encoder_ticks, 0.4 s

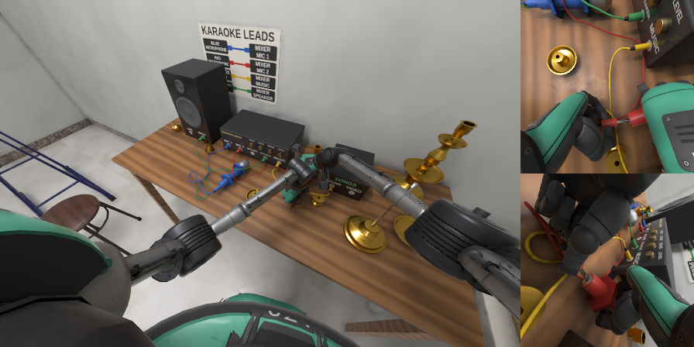R joints 62 11 -73 42 77 -40 -67, 640 -47 21, 37 -20 -91, 18 97 -14, 13, tips 19 26 107, 25 64 108, 6 45 63, -10 43 56, -22 42 50. L joints 35 -1 -41 71 11 -85 142, 532 -35 24, 32 -59 -74, 2 -78 62, 4, tips 17 -33 107, 18 -58 109, 7 -45 63, -10 -43 56, -22 -42 51. Torso joints 321. Base. Head 14 45. Camera 101 20 595, 65 17 -74, 24 -97 -1
2756,2169,1217,2522,2921,1589,1283,13,19,26,107,25,64,108,6,45,63,-10,43,56,-22,42,50,2442,2034,1579,2852,2169,1081,3658,4,17,-33,107,18,-58,109,7,-45,63,-10,-43,56,-22,-42,51,321,0,0,2048,2207,2560

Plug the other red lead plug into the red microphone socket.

2755,2168,1217,2518,2922,1588,1278,0,20,43,99,21,46,98,6,45,63,-10,42,56,-21,42,50,2490,2033,1553,2794,2207,1105,3667,0,20,-54,94,23,-37,94,7,-45,63,-10,-43,56,-22,-42,52,320,0,0,2048,2207,2560
